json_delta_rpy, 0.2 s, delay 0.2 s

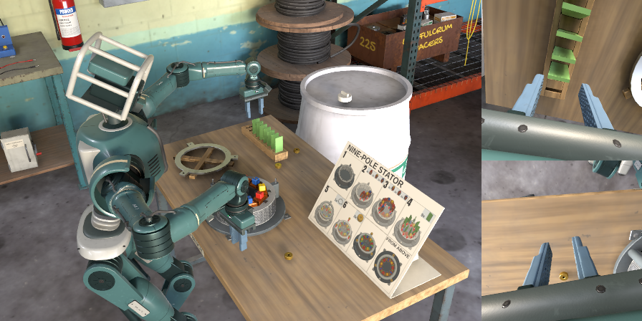R 361 -301 133, 1 0 -100, -49 87 0, 30. L 523 513 132, 1 -1 -100, -93 -37 0, 50. Base. Camera 279 -1450 1130, 7 85 -53, 99 -12 -5

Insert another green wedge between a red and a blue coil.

{"left": {"position": {"x": 0.3, "y": -0.7, "z": -0.1}}}
